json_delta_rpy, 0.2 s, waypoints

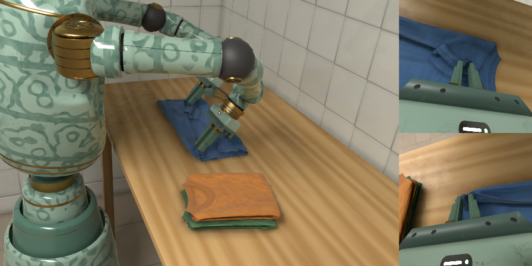R 405 -132 36, -63 0 -77, 0 100 0, 15. L 485 169 40, -65 -2 -76, -1 100 -1, 15. Base. Camera -13 -1089 632, 35 81 -47, 93 -36 7

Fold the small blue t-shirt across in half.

{"right": {"position": {"x": 1.5, "y": -3.0, "z": 0.5}, "rotation": {"roll": 0.0, "pitch": -0.1, "yaw": 0.0}, "grip": 0.20}, "left": {"position": {"x": 1.5, "y": 3.0, "z": 0.4}, "rotation": {"roll": 0.0, "pitch": -0.1, "yaw": 0.0}, "grip": 0.20}}
